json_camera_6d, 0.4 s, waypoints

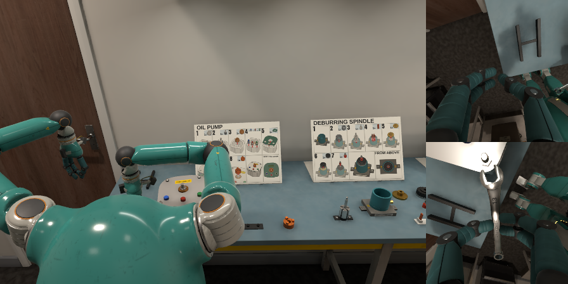R -276 257 1041, 5 89 45, 41 40 -82, 7, tips 0 -13 130, 12 11 132, -12 11 132. L -530 129 1113, 6 88 46, 94 11 -33, 3, tips 0 10 146, 12 -9 147, -12 -10 147. Base. Camera 828, -6 -89 -46
{"right": {"position": [-0.276, 0.257, 1.041], "rotation": [0.912, -0.224, 0.344, 0.408, 0.398, -0.822], "gripper": 0.007, "thumb": [0.000, -0.013, 0.130], "index": [0.012, 0.011, 0.132], "middle": [-0.012, 0.011, 0.132]}, "left": {"position": [-0.530, 0.129, 1.113], "rotation": [0.342, -0.454, 0.823, 0.938, 0.109, -0.330], "gripper": 0.003, "thumb": [0.000, 0.010, 0.146], "index": [0.012, -0.009, 0.147], "middle": [-0.012, -0.010, 0.147]}, "base": [0.000, 0.000, 0.000]}

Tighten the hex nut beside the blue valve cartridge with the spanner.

{"right": {"position": [-0.270, 0.255, 1.046], "rotation": [0.913, -0.223, 0.341, 0.404, 0.397, -0.824], "gripper": 0.000, "thumb": [0.000, -0.005, 0.125], "index": [0.012, 0.004, 0.128], "middle": [-0.012, 0.002, 0.127]}, "left": {"position": [-0.531, 0.129, 1.113], "rotation": [0.342, -0.454, 0.823, 0.938, 0.109, -0.330], "gripper": 0.002, "thumb": [0.000, 0.010, 0.146], "index": [0.012, -0.010, 0.146], "middle": [-0.012, -0.009, 0.147]}, "base": [0.000, 0.000, 0.000]}
